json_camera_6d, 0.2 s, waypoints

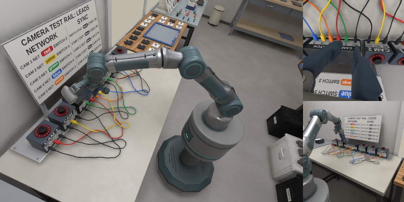R -319 -19 868, -43 48 77, -55 54 -64, 30. Base. Camera 842, 17 -65 -74
{"arm": {"position": [-0.319, -0.019, 0.868], "rotation": [0.719, 0.694, -0.035, -0.549, 0.536, -0.641], "gripper": 0.030}, "base": [0.000, 0.000, 0.000]}

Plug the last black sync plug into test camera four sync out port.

{"arm": {"position": [-0.321, -0.013, 0.863], "rotation": [0.720, 0.693, -0.036, -0.546, 0.533, -0.646], "gripper": 0.030}, "base": [0.000, 0.000, 0.000]}
